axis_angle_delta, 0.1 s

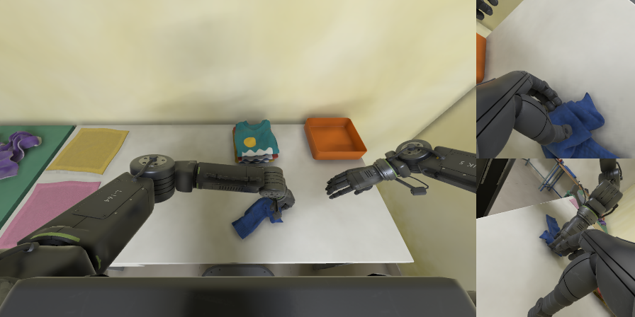R 364 -343 892, -3 17 -98, -17 97 17, 81, tips 13 -11 103, 18 89 104, 3 90 105, -10 90 102, -24 88 86. L 351 -143 804, -6 24 -97, -23 94 24, 30, tips 13 -18 104, 18 -60 105, 3 -61 105, -11 -61 103, -23 -63 92. Base. Head 0 54. Camera 126 -3 1423, 58 0 -81, 0 -100 0

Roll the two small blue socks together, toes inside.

right thumb: 0.0 0.1 0.0; index: 0.0 0.0 0.0; middle: 0.0 -0.1 0.0; ring: 0.0 0.0 0.0; little: 0.0 0.0 0.1
left position: 0.0 0.0 -0.7; rotation: -0.65 -0.66 0.39 0.1; gripper: 3.0; thumb: 0.0 0.0 0.0; index: 0.0 0.0 0.0; middle: 0.0 0.0 -0.1; ring: 0.0 0.0 0.0; little: 0.0 0.0 0.0
base: 0.0 0.0 0.0
